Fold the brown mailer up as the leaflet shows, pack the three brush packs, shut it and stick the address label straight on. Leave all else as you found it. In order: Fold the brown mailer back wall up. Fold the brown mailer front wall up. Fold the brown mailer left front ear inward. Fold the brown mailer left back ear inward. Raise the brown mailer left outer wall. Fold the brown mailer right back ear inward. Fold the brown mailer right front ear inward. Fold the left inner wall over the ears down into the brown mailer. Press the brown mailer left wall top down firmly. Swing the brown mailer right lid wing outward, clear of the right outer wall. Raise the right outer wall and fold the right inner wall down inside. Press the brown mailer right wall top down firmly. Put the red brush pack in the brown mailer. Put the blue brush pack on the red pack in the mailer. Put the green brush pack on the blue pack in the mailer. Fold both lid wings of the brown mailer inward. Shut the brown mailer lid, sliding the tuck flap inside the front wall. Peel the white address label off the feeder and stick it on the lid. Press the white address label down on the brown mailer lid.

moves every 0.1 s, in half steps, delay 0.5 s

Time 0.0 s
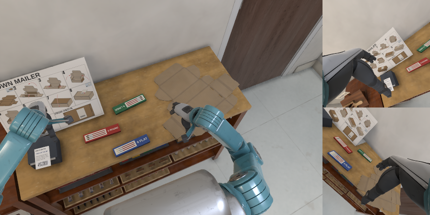C560 R527728365500600500449500586096t515488623i521606624m504606625e587733333 L417697346500600500551500414096t515512623i521394624m504394625e395678267

hold
B500498500
B501491499
B502482497
B503473496
B504466495
B504458494
B505452493
B506446493
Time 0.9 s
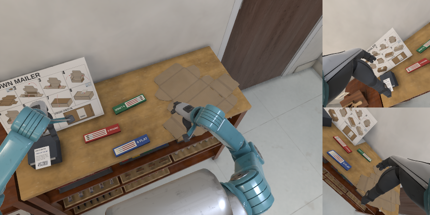C560 R531728367500600500449500586096t515488623i521606624m504606625e591733336 L420697349500600500551500414096t515512623i521394624m504394625e399678270

B506441492
B506438491
B506435490
B507433490
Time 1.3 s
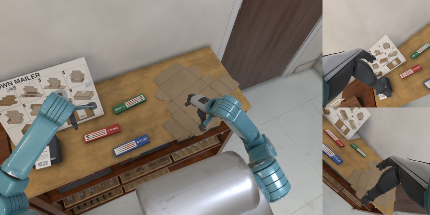C560 R548728378500600500451500587096t515488623i521606624m504606625e607733345 L437697362500600500549500413096t515512623i521394624m504394625e414678283

B507433491
B507434491
B506436491
B506439491
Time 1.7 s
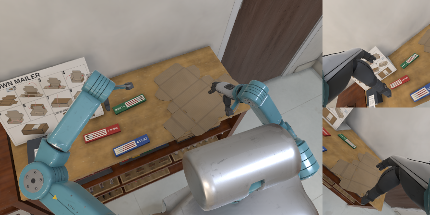C560 R574728394500600500453500588096t515488623i521606624m504606625e632733359 L463697380500600500547500412096t515512623i521394624m504394625e437678303

B506442492
B505447493
B505453493
B504460494
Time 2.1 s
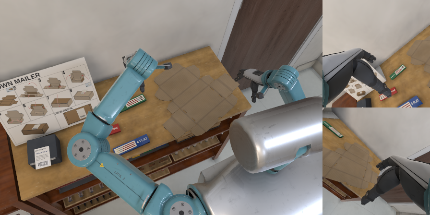C560 R603728410500600500456500590096t515488623i521606624m504606625e660733373 L491697400500600500544500410096t515512623i521394624m504394625e463678323

B503468495
B503476497
B502484498
B501493499
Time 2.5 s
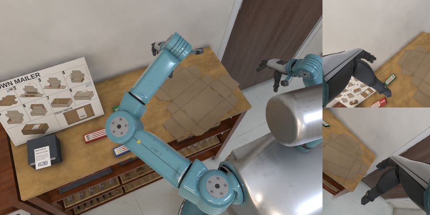C560 R627728422500600500458500591096t515488623i521606624m504606625e682733384 L515696415500600500542500409096t515512623i521394624m504394625e485678338

hold
hold
hold
hold
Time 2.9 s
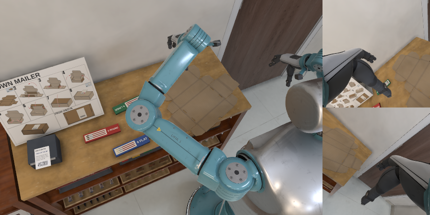C560 R638728428500600500459500591096t515488623i521606624m504606625e693733389 L526696422500600500541500409096t515512623i521394624m504394625e495678345

hold
hold
hold
Rt509505502i500504498m500501500
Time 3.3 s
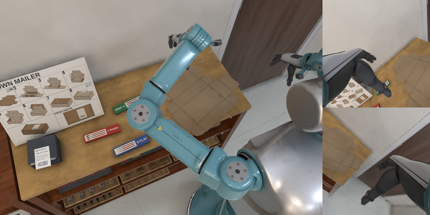C560 R637728428500600500459500591096t515488623i521606624m504606625e693733389 L525697422500600500541500409096t515512623i521394624m504394625e495678346

Rt540530500i501512494m500511498
Rt559560485i504528483m500526493
Rt548584465i505536474m500535486
Rt507588452i505529476m500530483
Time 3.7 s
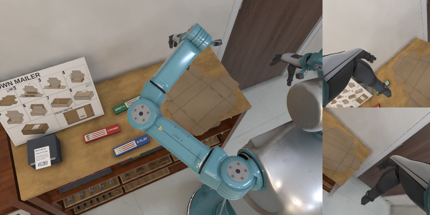C560 R638728428500600500459500591096t515488623i521606624m504606625e693733389 L526697422500600500541500409096t515512623i521394624m504394625e495678346

Rt483562463i502514486m500518487
Rt484530480i501504495m500511491
Rt489510494i501500500m500502498
Rt495497506i502495505m501466519
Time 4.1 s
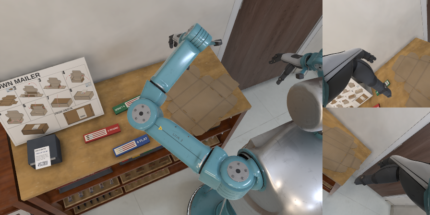C560 R638728428500600500459500591074t574541612i524629612m504631619e693733390 L526697422500600500541500409096t515512623i521394624m504394625e496678346

Rt490489514i502484513m501411511
Rt482482517i502475517m501396468
Rt477482512i502483511m501428440
Ri501490505
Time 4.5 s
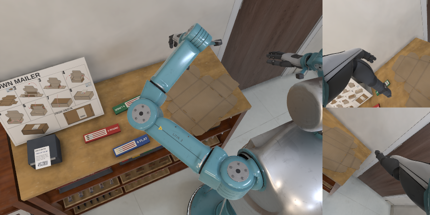C560 R638728428500600500459500591030t561600575i526640601m504651605e693733390 L526697422500600500541500409096t515512623i521394624m504394625e496678346

Rt490495502i500498500
Rt498497502i500499500m500500494
Rt500498501
Rt500498500 Lt509495502i500496498m500499500
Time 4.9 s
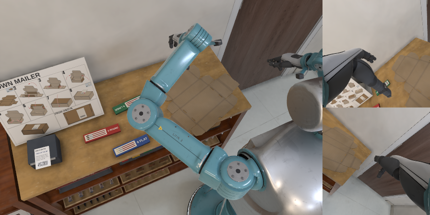C560 R638728428500600500459500591000t542585593i529615620m505542587e693733389 L526697422500600500541500409096t515512623i521394624m504394625e495678346

Rt500499499 Lt540471500i502488494m500489498
Ri501503498 Lt559440485i504472483m500473493
Lt548416465i505464474m500465486
Lt507411452i504471476m500470483
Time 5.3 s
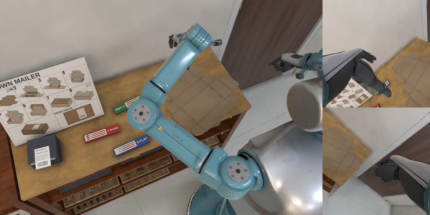C560 R638728428500600500459500591000t533579595i528608623m505540565e693733389 L526697422500600500541500409096t515512623i521394624m504394625e495678346

Ri500504498 Lt483438463i502486486
Ri500504498 Lt477468481m500490491
Lt489491495i501497497m500494494
L500502500t494496499m500495496
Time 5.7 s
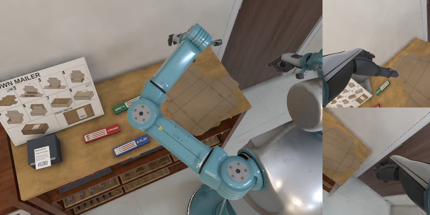C560 R638728428500600500459500591000t533578594i529607624m505540564e693733389 L526697422500600500541500409075t574460612i524371612m504368619e496678346

R484516519500486500500e520488501 L495530482499506498500m500497497
R463538542501464502500e541472506 L491572459500512496500i500499499
R449552556501452502500e532474511 L487596445502516495500t499499500i500499499m500499498
R446554559501450504500e503488514 L488602440500516496500i500499498m500498498
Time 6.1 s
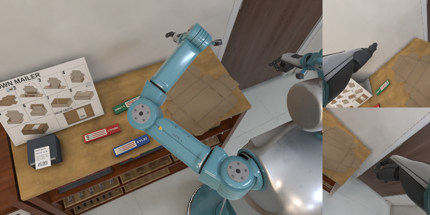C560 R638728428500600500459500591000t533578594i528606624m505540564e693733390 L526696422500600500541500409029t559398575i526359601m504349605e496678346

R446554561501450504500 L488602440500518494500t501500499
R446554561501450504500 L488602440500518494500m500498497
R446554561503450503500 L489600442500516494500t499500500i500500499m500498497
R446554559504450505500 L489602442500516494500t499500500i500500499m500499498
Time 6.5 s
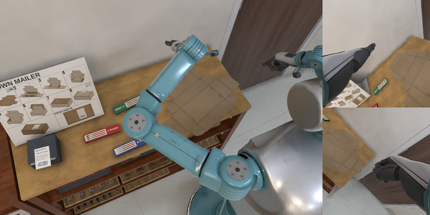C560 R631735435500600500441500581000t533578594i528606624m505540564e699729391 L524709415502600501534500406029t556396575i527357598m504349605e490686336

R444556560502450506500 L489602442500518496500m501500500
R444556562501450504500 L488600440502518495500i500499499
R446552561503452503500 L489598442502516493500i500496495m500501501
R449550558503454503500 L487596445500516494500e499498442
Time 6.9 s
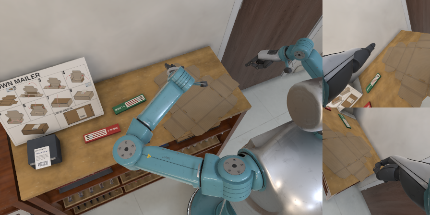C560 R620747448499600500416499554000t533578594i528606624m505540564e692728396 L522731402506600501522499402029t556396574i527359600m504346602e484696318

R458542546503462503500 L490578457500512496500
R473526530503474501500 L494550472501508497500
R484516519502484499500 L497530482499506498500i501497496
R487512516502488499500 L499524485499504498500
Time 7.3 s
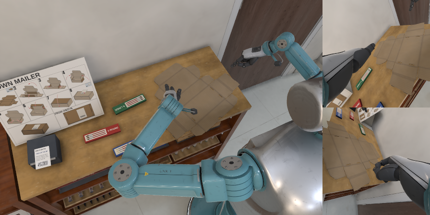C560 R608758461496600499402497520000t533578594i528606624m505540564e678725405 L520753389510599501509500400028t555396574i526360602m505346602e483699300

R486512514503488501500 L497524486499504498500
R487512516501488502500 L495524487500504500500
R486514518500490500500 L496526484502504499500i500497496
R486514518502490499500 L499526485501504497500
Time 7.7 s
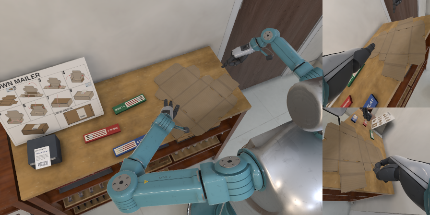C560 R602765468495600499400495499000t533578594i528606624m505540564e663718412 L518765382512599500501500400028t555396574i526360601m504347602e483699294

R488510509502490499500 L498520488
hold
L499502498
hold
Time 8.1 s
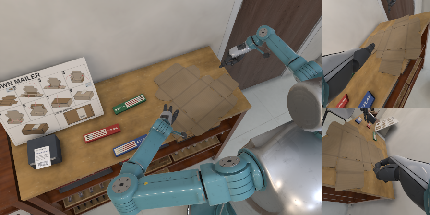C560 R599768472495600499401495490000t533578594i528606624m505540564e654710415 L518770379513599500498500400028t555396574i527360601m504347602e484699292

hold
R500506500e497502503 L500504500
R500520500e504532500 L500518500e504530494
R500534500e510564498 L501532502e507556491
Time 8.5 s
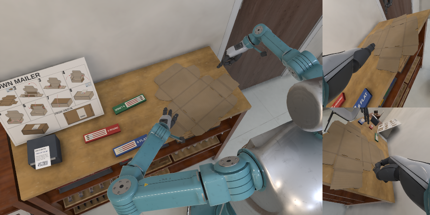C560 R597769473495600500401495486000t533578594i528606624m505540564e646702417 L518773378514599500497500400028t555396574i526360601m504347602e484699291

R501542502e509574496 L500540500e507562491
R501532504500500500500e509576496 L500532500e505556490
R501516502e507556495 L500518500e505542490
Le506522493
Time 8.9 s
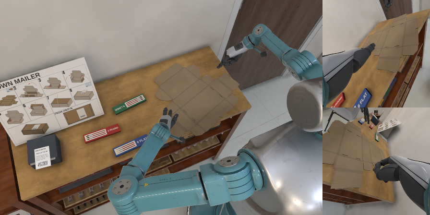C560 R597770473495600500401495486000t533578594i528606624m505540564e645702417 L518774378514599500497500400028t555396574i526360601m504347602e484700291

hold
hold
hold
R499504498500502500500 L500506500
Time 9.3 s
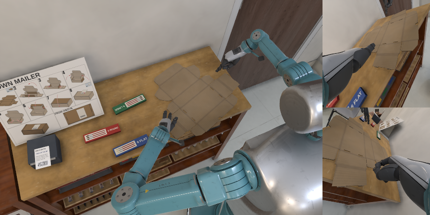C560 R597778473495600499401495486000t533578594i528606624m505540564e648719416 L518781378514599499497500400028t555396574i526360601m504347602e485714288

R503514492500512504500 L502530499500502500500
R505526485501524508500 L503554497
R506532483499530509500 L504554499
R505532481499530509500 L502542499
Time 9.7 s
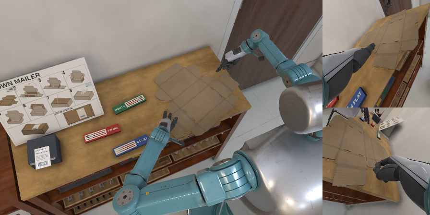C560 R597777473495600499401495486000t533578594i528606624m505540564e648719416 L518781378514599500497500400028t555396574i526359601m504347602e486714288

R506532483501528508500 L500532500
R505532485500522506500 L500526500
R503530490500514506500e519526478 L499516498
R500528496500508504500e517514489 L501510497
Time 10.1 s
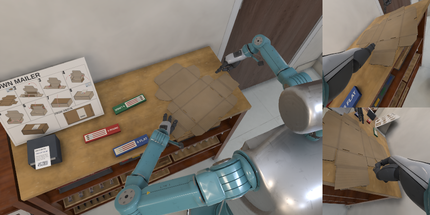C560 R598781471491600500400491497000t533578594i528606624m505540564e651727411 L518789377514599499497500400028t555396574i526359601m504347602e487717288

R502528499500504500500e507506495 Li500498497m500502503
R499526498500502500500e497500497 Li500498496
R499518498i501503498e497500499 L499506498i500498496m500504504
Ri500503498 Li500498496m500503504
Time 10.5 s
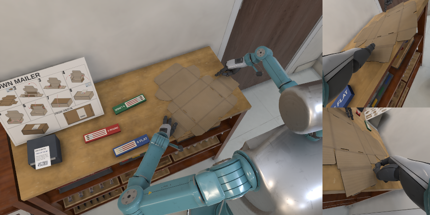C560 R599788468485599503402485517000t533578594i528606624m505540564e658741401 L518795378514599501496501400030t555396574i527358599m504345599e489721289

Ri500503498 Li500498495m500504505
Ri500503497 Lm500505506
R501512497
R505508492i501501497 L500504494496504500500i500499500m499506506
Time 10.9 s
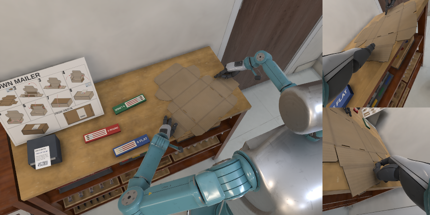C560 R599792468484599503403483519000t533578594i528608623m505540564e659741400 L518795377514599502497502400030t555396574i526358599m504344599e489721289

R511504483i501499497 L497502486494510500500i500500502
R516502470500498494500i501499498 L486502480494524500500m499506507
R522500457i500493500 L472504477494534500500
R525498452498500494500i500497502 L461504476496538500500m500506507
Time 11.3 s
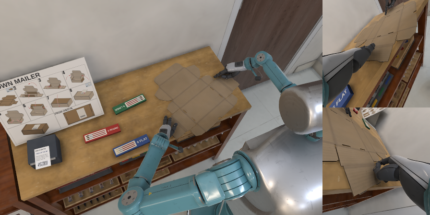C560 R599792467483599503403483519000t533578594i528612621m505540564e659741400 L518795378514599502497502400031t555396574i527356595m505344599e489721289

R525498452498500494500i500497502 L462504478496536500500m500507508
R525500452498500494500i500499502 L475504486496524500500m500508509
R525500452498500494500i500498502 L491504493m500508509
R525500452498498494500i500497502 Lm500508509
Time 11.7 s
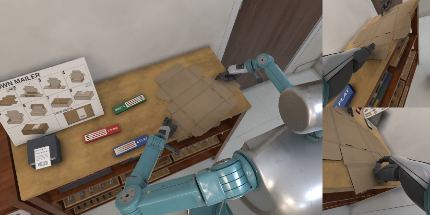C560 R602792462486599503403485519000t533578594i529612617m505540564e664746395 L515795374513599499481501402031t555396574i526356596m504344599e486716289

R525502452498498494500 Lm500508509
R525502452498500494500i501496502
R525502452498500494500
R525502452497498493500i501496502e524510463 Lm500507507
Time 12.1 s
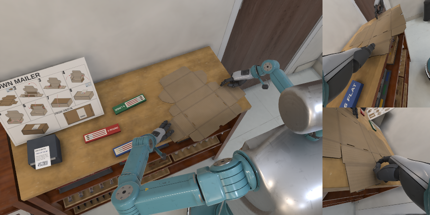C560 R608792451489599502403489519000t533578594i529611619m505540564e671751387 L510795372513599497464502407031t555396574i526356596m504345600e485713290

R523502455497498493500i501498502
R515504471i500497502 Lm500507507
Ri500495502 Lm500508508
Ri500494502
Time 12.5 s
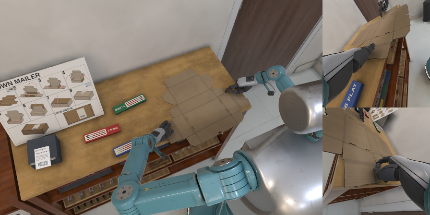C560 R613791441492600502402491519000t533578594i529611620m505540564e678754379 L510794372513599497465502407030t555396574i526356596m504346601e485713290

R502504499i500493502
R500500500 L501504491496502501500m500508508
R489480504497494497500i500494502 L511488479500508500500
R471462509494488496500i500495502 L524472463504514500500
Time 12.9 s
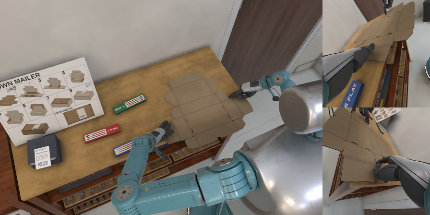C560 R616791435494600501402494519000t533578594i529612620m505540564e681755375 L510794372513599497465502407030t555396574i526356596m504346601e485713290

R447466507490480495500i500500501 L540480442511520500500m500506505
R430486503485472495500i500503499 L554498424516526498500m500497497
R423498501485468495500i500504499 L560508415518528497500m500494494
R422500502486468497500 L560510415518528497500m500492493
R423500500484468498500i500502499 L557512418518528497500
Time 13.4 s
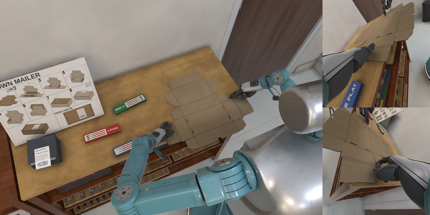C560 R614788436495600499401495516000t533578594i529606622m505540564e679753379 L512793369513599498461503408027t555396574i526356597m504352607e484709287

R425500499483470496500e425452556 L553516426516528498500m500498498
R434504500486474497500e429448551 L550530445515524499500
R443508502490478497500 L544546464512520498500
R459514499493484498500 L534564489508516499500
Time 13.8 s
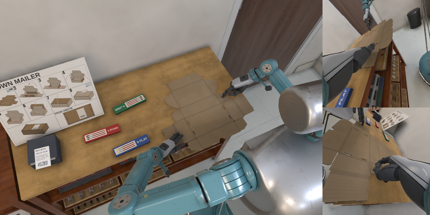C560 R600785436500599489400499496000t533578594i529609622m505540564e665748392 L523792353514599508445514418028t555396574i526356597m504350605e485703278

R476522499495490498500 L526576512502512499500
R489530500497494499500 L525568533500508500500e518572536
R496532501 L527548548
R501522502 L527520558
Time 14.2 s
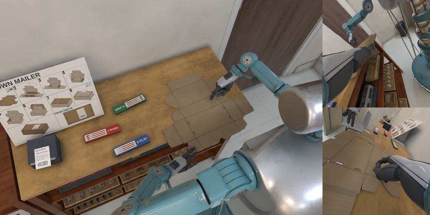C560 R585786435506597478403500475000t533578594i529610621m505540564e648737403 L534797340518597516431524431030t555396574i526356597m504347602e488707272

R501520497i497499501 L526496563498498501500
L528472558498496501500
Ri496497502 L533454547
Ri495496502 L529450530
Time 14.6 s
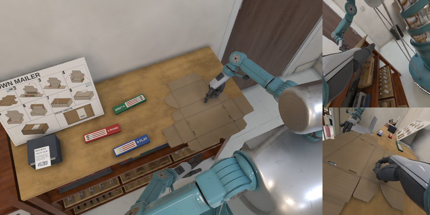C560 R580790435508597475405500468000t533578594i530610621m505540564e641733405 L541811344520597517426526438030t555396574i526356597m504347602e493722278

L522452519
Ri494496502 L520456514
L519456516
L516444526
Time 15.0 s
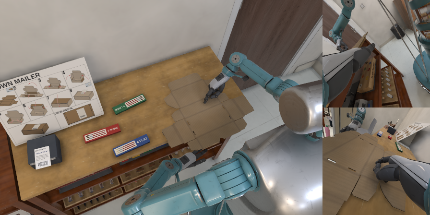C560 R580790436506596474405497468000t533578594i532612620m505540564e641732405 L547809356519597517427525436030t555396574i526356597m504347602e489722290

Ri494496501 L514430542500498500500
L506430555500496500500
Ri494496501 L497438565500492500500
Ri493494502 L489448573498486501500
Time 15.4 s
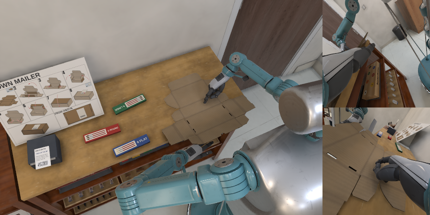C560 R580790435505596474406496467000t533578594i531612621m505540564e641732405 L552799360519597517427526437030t555396574i526356597m504347602e486718293

L484458577496480501500
L482468577495476504500
Ri494493503 L479478562493478505500
L467496502498498501500m497499499
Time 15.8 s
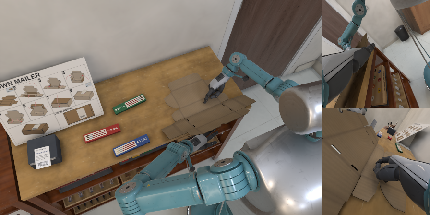C560 R580790435505596474406496467000t533578594i530612620m505540564e641732405 L555785369519597518429526435030t555396574i526356597m504347602e486718295

Ri494492503 L454512442503516497500m496499499
Ri494491503 L446522416505520496500m496499499
L446526414503516497500
Ri495491503 L441530420501512497500m497500499
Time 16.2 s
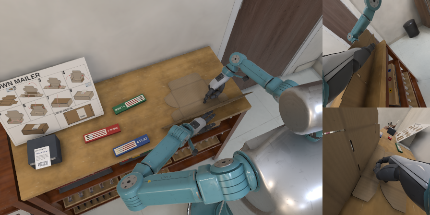C560 R580790435505596474406496467000t533578594i529612620m505540564e641733405 L552776385514597518438523425030t555396574i526356597m507347603e488721302

L437534419501510497500
L431534426500506500500m499500499
L426530434498504501500m501499500
Ri495491503 L426514451m502500500
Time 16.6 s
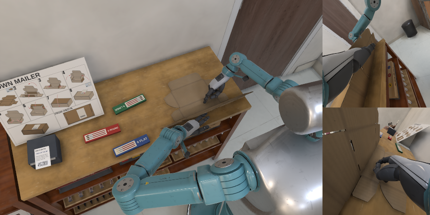C560 R580790435505596474406496467000t533578594i528611621m505540564e641732405 L544778376517597518433524430030t555396574i526356597m505347602e484712294

L428496470499500503500
Ri495490504 L445468497494500507500
L470444522491498510500
L504448544489494511500
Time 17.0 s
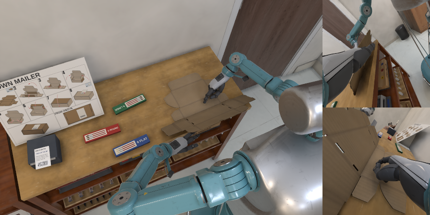C560 R579790435505596474406496467000t533578594i529611621m505540564e641732405 L529785357519597517428525436030t555396574i526356597m502347601e484702280

Ri495491503 L533466554488490509500
L560488561490484506500
L574502564491480505500
L581508566494478507500
